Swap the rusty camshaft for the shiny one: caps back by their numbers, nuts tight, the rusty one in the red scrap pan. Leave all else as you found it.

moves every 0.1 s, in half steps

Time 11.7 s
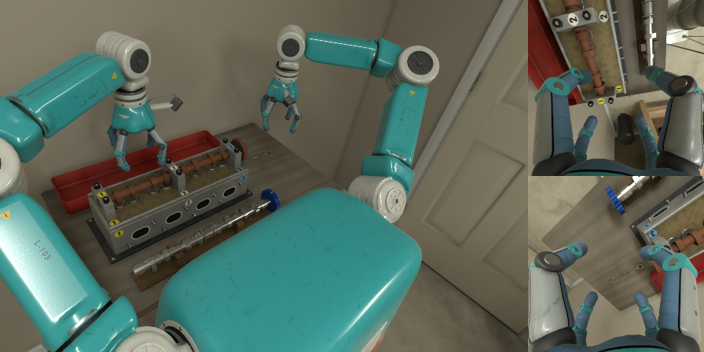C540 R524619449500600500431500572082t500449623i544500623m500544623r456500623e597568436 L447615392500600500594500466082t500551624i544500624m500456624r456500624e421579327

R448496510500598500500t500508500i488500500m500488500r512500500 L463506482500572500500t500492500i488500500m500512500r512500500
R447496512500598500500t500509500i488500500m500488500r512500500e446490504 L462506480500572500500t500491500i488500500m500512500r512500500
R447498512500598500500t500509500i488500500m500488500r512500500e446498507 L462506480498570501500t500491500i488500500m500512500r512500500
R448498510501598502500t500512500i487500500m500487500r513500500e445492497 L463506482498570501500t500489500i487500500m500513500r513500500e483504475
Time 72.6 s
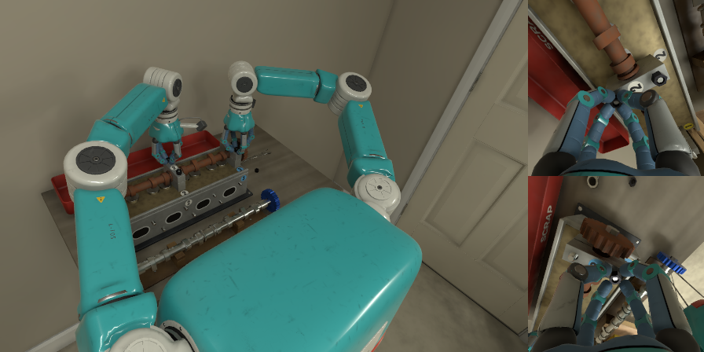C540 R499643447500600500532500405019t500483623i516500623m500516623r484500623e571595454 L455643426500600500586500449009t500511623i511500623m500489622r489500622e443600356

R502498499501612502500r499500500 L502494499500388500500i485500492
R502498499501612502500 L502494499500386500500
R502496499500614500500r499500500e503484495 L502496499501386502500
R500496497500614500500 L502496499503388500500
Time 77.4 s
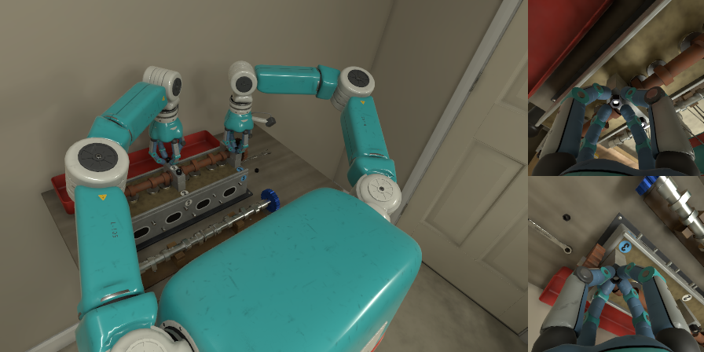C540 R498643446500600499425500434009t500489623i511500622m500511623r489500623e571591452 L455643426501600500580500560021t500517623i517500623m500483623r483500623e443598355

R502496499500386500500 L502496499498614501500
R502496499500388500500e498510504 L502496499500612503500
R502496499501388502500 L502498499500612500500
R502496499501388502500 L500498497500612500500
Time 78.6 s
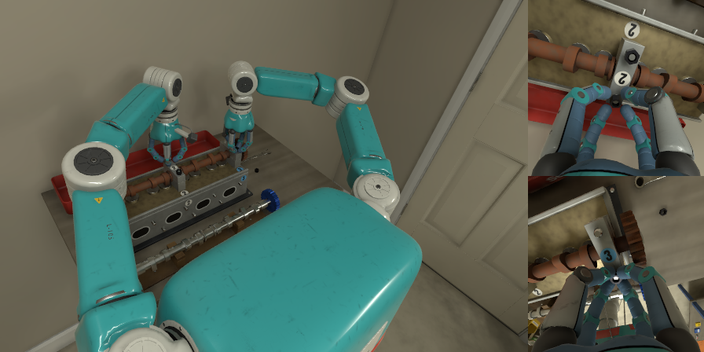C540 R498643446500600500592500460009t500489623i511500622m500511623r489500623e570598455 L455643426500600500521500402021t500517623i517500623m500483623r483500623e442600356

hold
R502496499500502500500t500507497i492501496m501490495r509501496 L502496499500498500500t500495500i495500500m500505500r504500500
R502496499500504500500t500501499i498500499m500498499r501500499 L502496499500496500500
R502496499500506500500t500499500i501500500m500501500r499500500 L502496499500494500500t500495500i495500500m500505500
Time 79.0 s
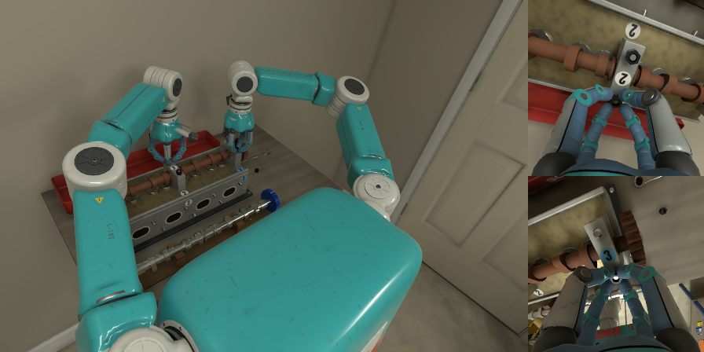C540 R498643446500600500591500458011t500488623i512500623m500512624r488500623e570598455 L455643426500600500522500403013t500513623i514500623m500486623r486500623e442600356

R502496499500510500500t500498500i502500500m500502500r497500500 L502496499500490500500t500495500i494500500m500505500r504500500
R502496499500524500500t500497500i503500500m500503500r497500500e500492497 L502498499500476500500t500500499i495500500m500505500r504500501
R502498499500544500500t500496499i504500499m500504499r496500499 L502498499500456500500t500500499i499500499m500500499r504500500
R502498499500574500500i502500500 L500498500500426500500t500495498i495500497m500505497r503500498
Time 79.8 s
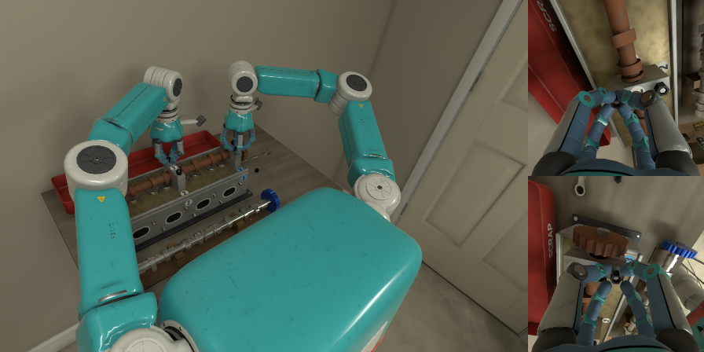C540 R498643447500600500508500400021t500483623i516500623m500517623r483500623e571595454 L455643427500600500596500472010t500511623i510500622m500488623r488500622e443599356

R502496499500612500500 L500496497500388500500i487500493
R500496497500612500500e500484494 L500496497500386500500r514500492
R502498499500614500500i501500501 L502496499500386500500
R502496499500614500500 L503496497501388502500
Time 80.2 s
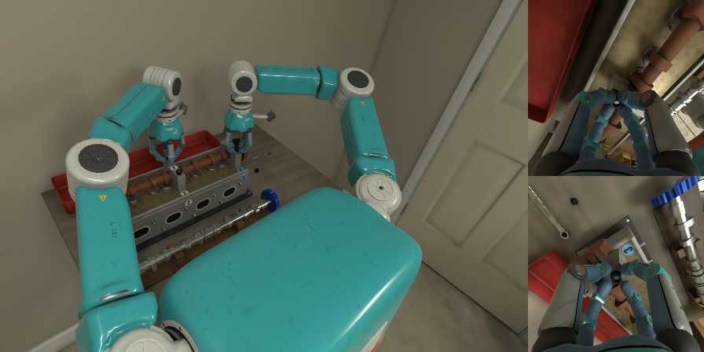C540 R498643447500600500431500427021t500483623i517500623m500517623r483500623e571591452 L455643427500600499585500553010t500511623i510500623m500488623r488500622e443598356

R502496499500612500500e500484494 L503496497501388502500e503486495
R500496497500612500500 L502496499502388499500
R500496497501612502500 L503494497502388499500
R502498499501612502500e502484493 L504494499500386500500
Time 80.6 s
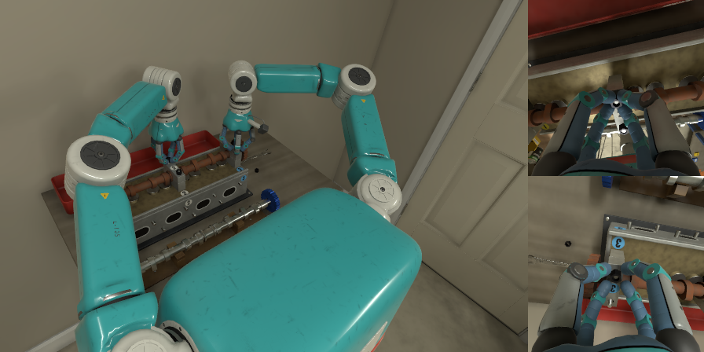C540 R498643447500600500400500502021t500483623i517500624m500517623r483500623e571589451 L455643426500600500518500598010t500511623i510500623m500488623r488500622e444596355

R502498499500612500500 L504496499500386500500
R503496497500612500500 L504496499503388500500
R502498499500612500500e501482492 L503496500502388499500
R502496499500614500500 L503494500500388500500
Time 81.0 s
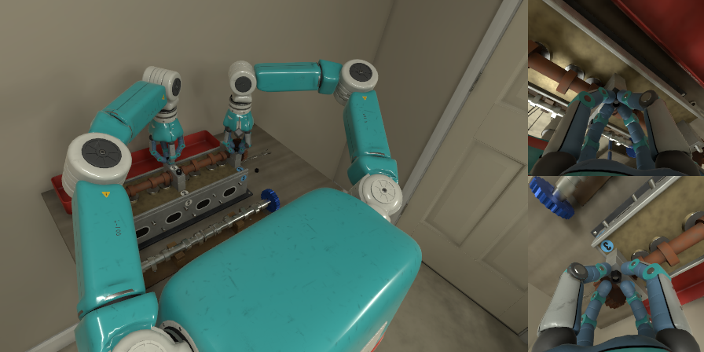C540 R498643446500600500434500575021t500483623i517500624m500517623r483500623e571585449 L455643426501600500439500579010t500511623i510500623m500488623r489500622e444595355

R502496499501614502500 L503494500500388500500
R503498500501612502500e501484492 L503496500502388499500
R502498499498612501500 L503496500503386500500
R502498499498612501500 L503494500501386502500
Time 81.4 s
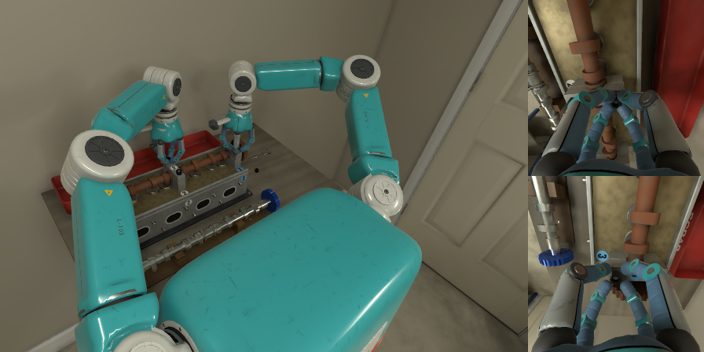C540 R498643446500600500512500599021t500483623i517500624m500517623r483500623e571581448 L455643426500600500400500508010t500511623i510500623m500488623r489500622e445593354

R503498500500612500500e498480489 L501494502500388500500
R502496499500612500500 L501494502502388499500
R500496497501606502500 L501494502502394499500
R502498499500566500500 L501496502502432499500
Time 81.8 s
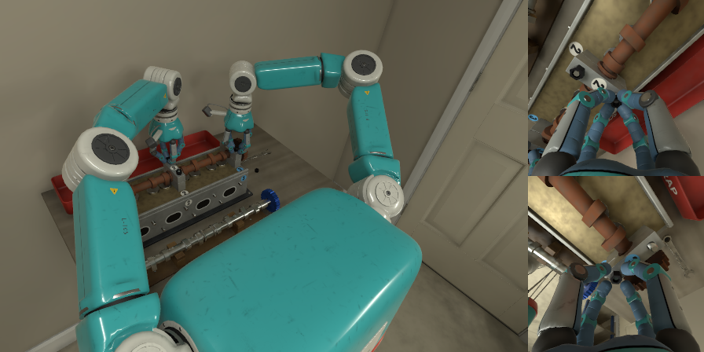C540 R498643447500600500578500563021t500483623i517500624m500517623r483500623e571578445 L455643426500600500423500436010t500512623i510500623m500489623r489500622e446591354

R502498499500524500500
L500494500501496502500
hold
hold
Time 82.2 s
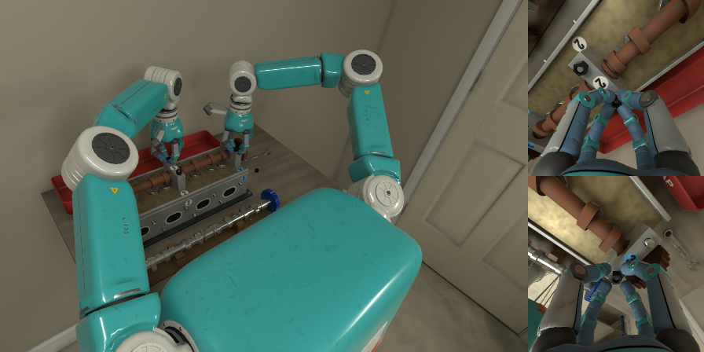C540 R498643447500600500581500559021t500483623i517500624m500517623r483500623e570577445 L455643426500600500427500432010t500512623i510500623m500489623r489500622e446591354

R502496499500498500500t500504500i495500500m500496500r504500500 L500494500500504500500t500491496i490500495m499511495r510500495
R503496500500496500500t500505500i494500500r505500500 L500496500500506500500t500497498i496500498m500504498r504500498
R503496500500494500500t500505500i494500499m500495500r505500500 L500496500500506500500t500501500i501500500m500499500r499500500
R502498499500492500500t500505500i494500499m500495500r505500500 L500496500501508502500t500502500i502500500m500498500r498500500
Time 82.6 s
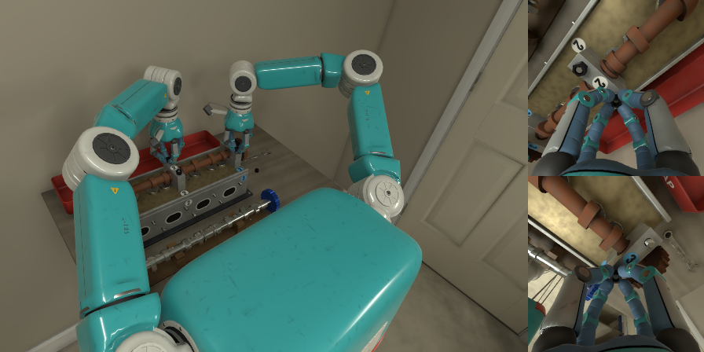C540 R498643447500600500579500562013t500487624i513500624m500513623r487500624e571578445 L455643426500600500424500435013t500513624i512500624m500487624r488500623e446591354

R502498499500476500500t500501500i494500500m500495500r506500500 L500496500501522502500t500503500i503500500m500497500r497500500
R502498499502456499500t500501499i499500499m500499499r502500499 L502496499500538500500t500504500i504500500m500496500r496500500
R502498499500426500500t500505497i493500496m500494497r507500496e501508504 L502498499500566500500r497500500
R502498499500402500500t500510495i488500492m500489493r513500492 L502498499500590500500i503500500
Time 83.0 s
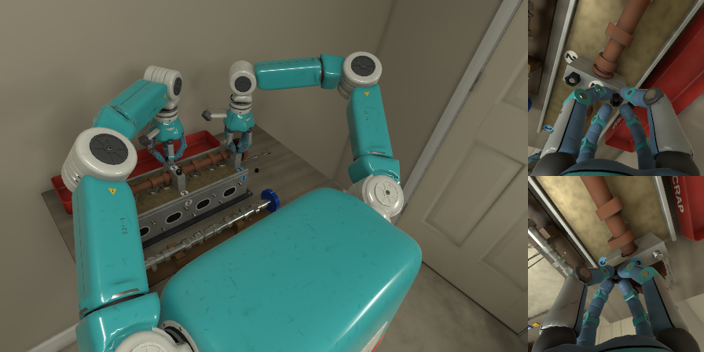C540 R498643447500600500547500588010t500488623i512500623m500512623r488500624e571579446 L455642427500600500405500467020t500517624i516500623m500484623r484500623e446592354

R502496499500392500500t500512494i484500491m500486492r516500491 L502498499500600500500t500501499
R502496499500390500500m500486492e503516510 L502496499498602501500
R502496499500388500500 L500496497498602501500r499500501
R503496500500388500500t500510495 L502498499500604500500
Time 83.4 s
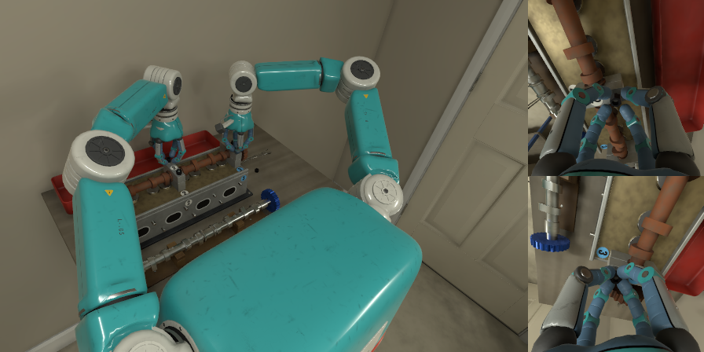C540 R498643446500600500467500594009t500489623i511500623m500511622r489500623e571583448 L455642426500600500409500541021t500518623i517500623m500483624r483500623e445593355

R503496500500388500500e501514507 L502498499500604500500
R502496499500388500500 L502498499498604501500
R502496499500388500500 L502496499498604501500
R502496499500390500500 L502498499500602500500
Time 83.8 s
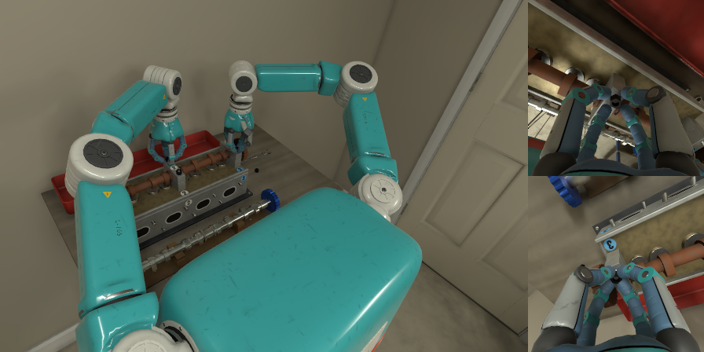C540 R498643446500600499408500539009t500489623i511500623m500511622r489500623e571586450 L455642427500600500463500593022t500518623i517500623m500483624r483500624e444595355

R502496499500390500500e500512506 L502498499500602500500
R502496499500388500500 L502498499500604500500
R502496499500388500500 L503496497500604500500
R502496499500388500500e498512504 L502496499500602500500
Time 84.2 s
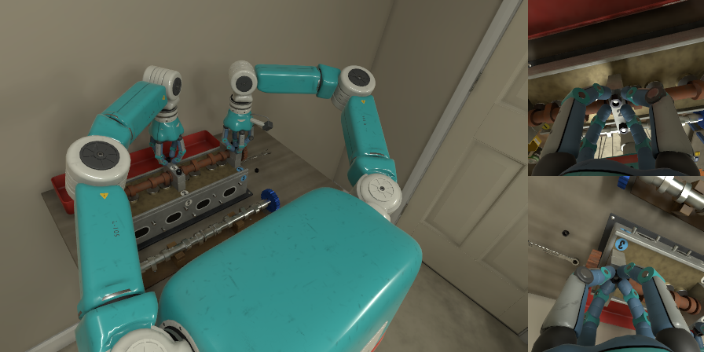C540 R498643446500600499409500459009t500489623i511500623m500511622r489500623e571590452 L455642426500600500538500593022t500518623i517500623m500483624r483500624e443597355

R502496499500388500500 L502496499500602500500
R503496500500388500500 L502498499498604501500
R502496499500388500500e500514506 L502498499500604500500
R502496499501388502500 L502498499500604500500
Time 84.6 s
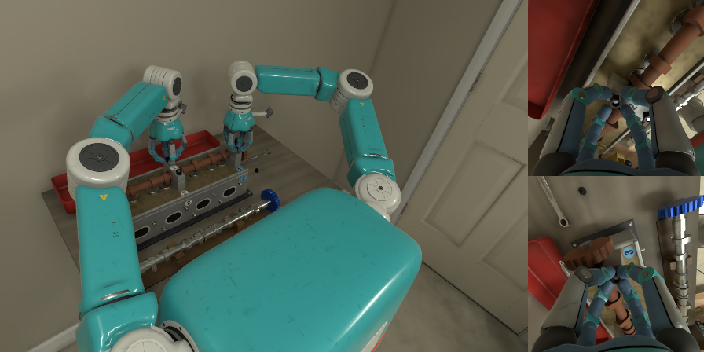C540 R498643446500600499469500405009t500489623i511500623m500511622r489500623e571593453 L455642427501600500592500540022t500518623i517500623m500483624r483500624e443598356

R502496499501390502500e500508503 L500496497500602500500
R503496500500390500500 L502496499500602500500
R502496499502388499500 L502498499500604500500
R502496499502388499500 L502498499500604500500
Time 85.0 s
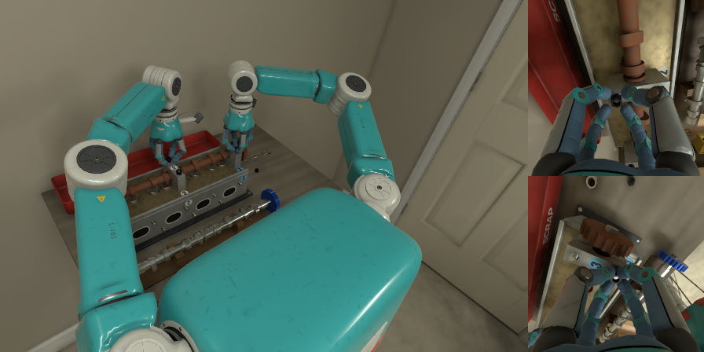C540 R498643446500600500548500413009t500489623i511500623m500511622r489500623e570595454 L455643427500600500594500466022t500518623i517500623m500483624r483500624e443599356

R503496500500388500500e500508503 L504496499498602501500
R503496500500388500500 L502496499498602501500
R503496500500388500500 L502498499500604500500
R502496499499396498500 L502498499500596500500
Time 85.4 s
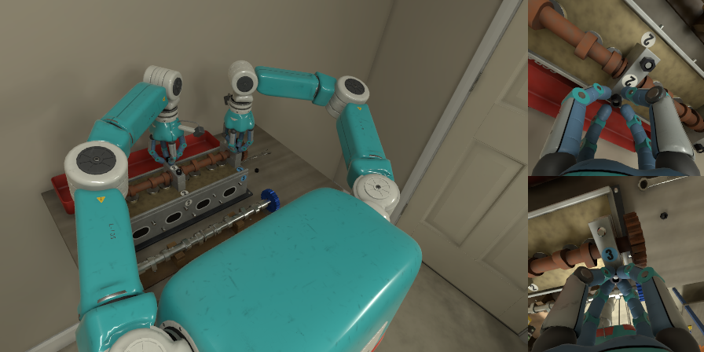C540 R498643446500600500597500476009t500489623i511500623m500511622r489500623e570598455 L455643426500600500544500410022t500518623i517500623m500483624r483500624e443600356

R503496500500434500500 L502496499500560500500
L502496499500522500500
hold
hold
Rt500508496i489500494m500490495r512500494 L502498499t500496501i495500500m500505500r505500500
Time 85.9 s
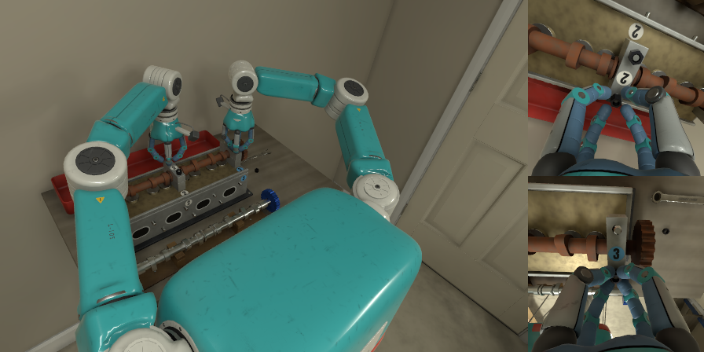C540 R498643446500600500600500496009t500489623i511500623m500511622r489500623e570600455 L455642426500600500528500404021t500518623i517500623m500483624r483500624e443600356

R503496500500504500500t500503498i496500498m500497498r504500498 L502498499501496502500i494500500m500506500r506500500
R503496500500508500500t500499500i501500500m500501500r499500500 L502498499501494502500t500495500r506500500
R502496499500512500500t500498500i502500500m500502500r498500500e500490497 L502498499500490500500t500494499i494500499m500506499r507500499
R502496499500526500500t500497500i503500500m500503500r497500500 L502498499500476500500t500494499i498500499m500502499r507500499
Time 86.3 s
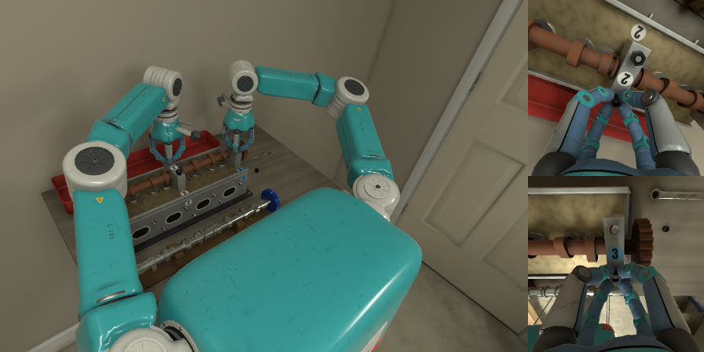C540 R498643447500600500599500489013t500487624i513500623m500513623r486500624e570599455 L455643426500600500534500406012t500513624i512500624m500488624r488500624e442600356

R502498499500546500500t500496500i504500500m500504500r496500500 L502498499500456500500t500497498i495500497m500505497r505500497
R502498499500574500500t500496499i504500500m500504500 L502498499500428500500t500494496i489500494m500511494r511500494
R502498499500598500500 L502498499502402499500t500490494i483500491m500516491r516500490
R502496499500610500500t500499500i502500500e503482495 L502496499502390499500
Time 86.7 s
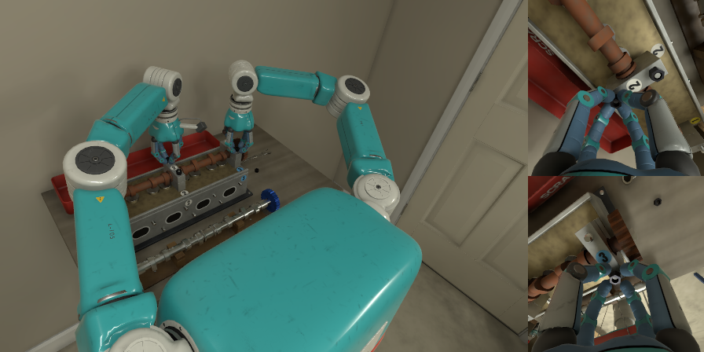C540 R499643447500600500576500435021t500483623i516500623m500517623r483500624e570598454 L455643426500600500581500441009t500512623i511500623m500489623r489500623e442600356

R500496497500612500500r500500499 L502496499500388500500
R502496499500614500500 L502496499500388500500
R502498499500614500500 L502496499501388502500
R502498499500612500500e503484495 L502496499501390502500
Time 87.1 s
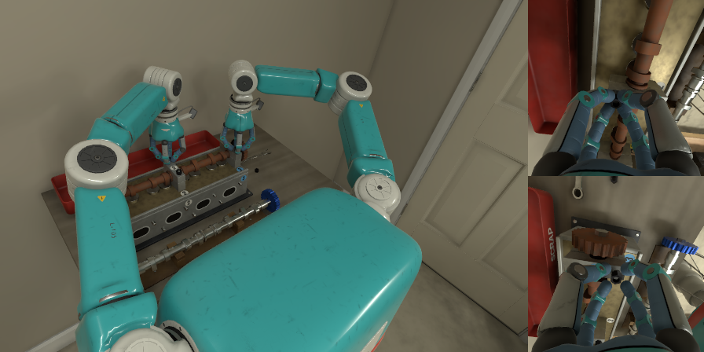C540 R498643447500600500502500400021t500483623i517500623m500517623r483500623e571595454 L455643426500600499598500519009t500511623i511500623m500489623r489500623e443599356

R502498499500612500500 L502496499502388499500
R502496499500612500500 L500496500502388499500
R502496499500612500500 L500496500500388500500
R502498499500614500500e502482493 L502496499501388502500
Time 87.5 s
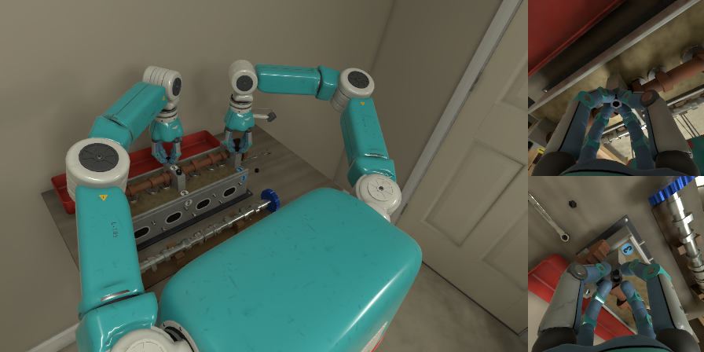C540 R499643447500600499428500431021t500483623i517500623m500517623r483500623e571592452 L455643426500600499552500585009t500511623i511500623m500489623r489500623e443598355

R502498499500614500500 L500496500501388502500
R500496497501612502500 L500496500502388499500e504486499
R502498499500612500500 L500496500502388499500
R502498499500612500500 L500496500501388502500
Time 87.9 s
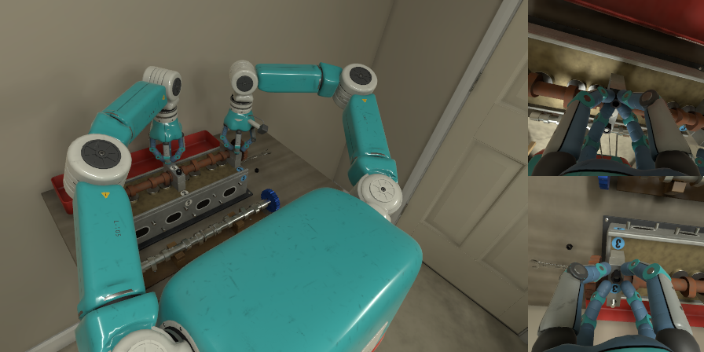C540 R499643447500600500400500508021t500483623i517500623m500517623r483500623e571588451 L455643426501600500473500596009t500511623i511500623m500489623r489500623e444595355

R500498497500612500500e498482491 L500496500500388500500
R500496497500612500500 L500496500500388500500
R500496500500612500500 L500496500502388499500
R503498500500614500500e501484492 L500496500501388502500
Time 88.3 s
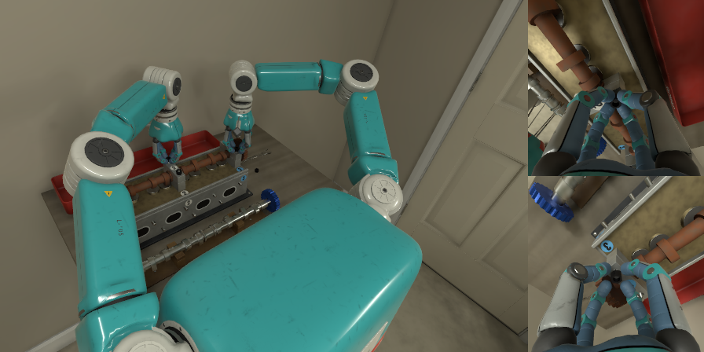C540 R499643447500600500439500579021t500483623i517500623m500517623r483500623e571585450 L455643426501600500411501545009t500511623i511500623m500489623r489500623e444594355

R502496499501614502500 L502496499500388500500
R500496497501612502500 L502496499502388499500
R500498497500612500500e498482491 L500496500502388499500
R502498499500612500500 L502494499500388500500
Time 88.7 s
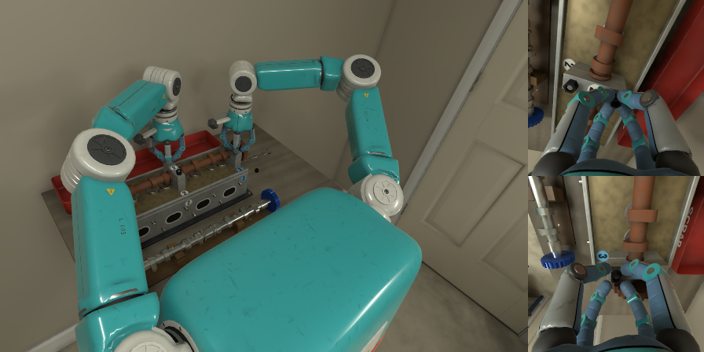C540 R499643446500600500518500598021t500483623i517500623m500517623r483500623e571581448 L455643426501600500407501464009t500511623i511500623m500489623r489500623e445592354

R502496499500612500500 L502494499500394500500
R502498499500612500500e498482489 L502494499500420500500
R502498499501606502500 L502494499500452500500
R502496499501566502500 L502494499500478500500
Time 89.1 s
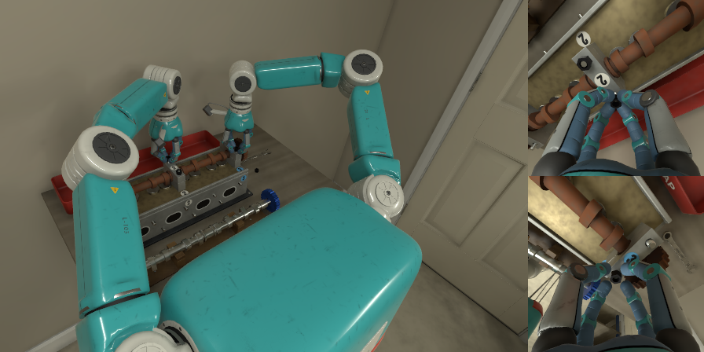C540 R499643446500600500581500558021t500483623i517500623m500517623r483500623e570577445 L455642426500600500436500423009t500511623i511500623m500489623r489500623e446591354

R502496499500524500500 L502496499500492500500
Li484500491m501514493
hold
Rt500505500i496500500m500497500r503500500 L502492499
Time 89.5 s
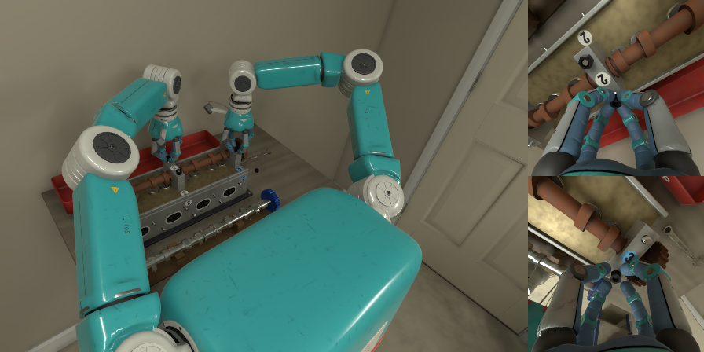C540 R499643447500600500584500554021t500483623i517500623m500517623r483500623e570577445 L455642426500600500438500422009t500511623i511500623m500489623r489500623e446591354

R502498499500498500500t500506500i495500500m500496500r504500500 L503472497
R502498499500496500500t500506500i495500500 L501454492500504500500
R502498499500494500500t500506500i495500500m500496500r505500500 L497462469500522500500
R502498499500492500500t500501499i495500500m500496500r505500500 L493484440501542502500
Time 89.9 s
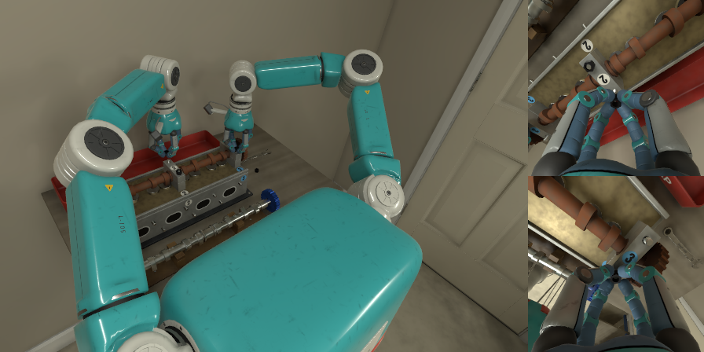C540 R498643447500600500582500557012t500488625i512500624m500513623r487500623e570577445 L454635422500600500429500429009t500511623i511500623m500489623r489500623e445587352

R502498499500476500500i498500500m500496500 L490506421500554500500
R502498499500456500500t500506497i495500497m500496498r504500498 L492518414500558500500
R502498499500426500500t500510496i490500494m500491495r509500495e501508504 L492526412500560500500
R502498499500402500500t500514494i485500491m500486492r514500492 L491526410498562501500
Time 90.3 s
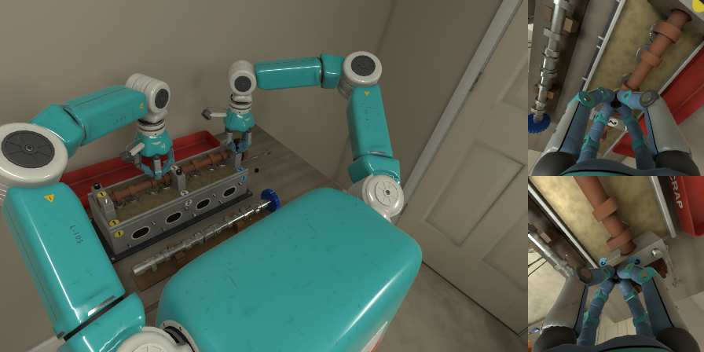C540 R498643447500600500552500586011t500488624i511500623m500512623r489500623e570579446 L452640404500600501406500466009t500511623i511500623m500489623r489500623e428581337

R502496499500392500500i485500491r514500491 L492528412497560500500
R503496500500390500500m500486492e503516510 L492530414497558500500
R502496499500390500500r513500492 L492532414500558500500
R502496499500388500500 L491534413500560500500
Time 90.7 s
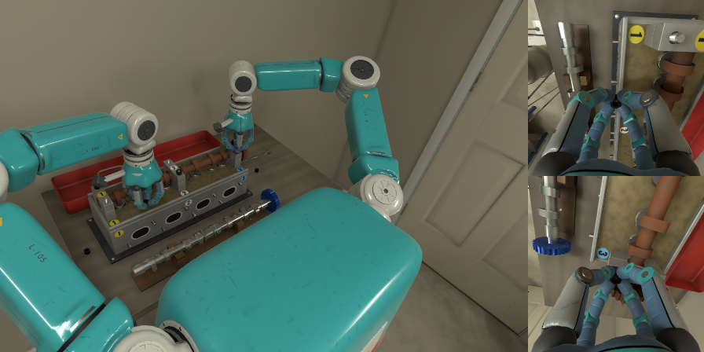C540 R498643446500600500473500596010t500489624i511500623m500512623r489500622e571582448 L450647385500600501400500510009t500511623i511500623m500489623r489500623e416583323

R502496499500388500500e501516507 L492534414498558501500
R500496500500390500500 L491534416498558501500
R500496500500388500500 L491534416497558500500i483500490m501514492r516500490e468516438
R500496500500388500500 L492534417499558498500e472514437
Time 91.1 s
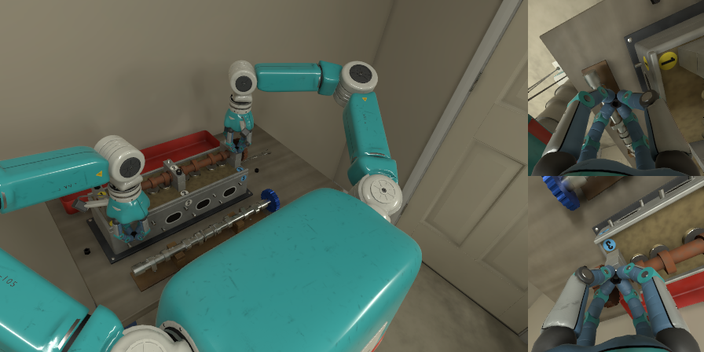C540 R498643446500600500411500545010t500489624i511500623m500512623r489500622e571586450 L447655367500600500414500551009t500511623i511500623m500489623r490500623e408587310

R502496499500388500500 L492536417500558500500
R502496499500390500500e500512506 L492538417500558500500
R500496500500390500500 L492542420498554501500
R500496500500388500500 L493548427498548501500
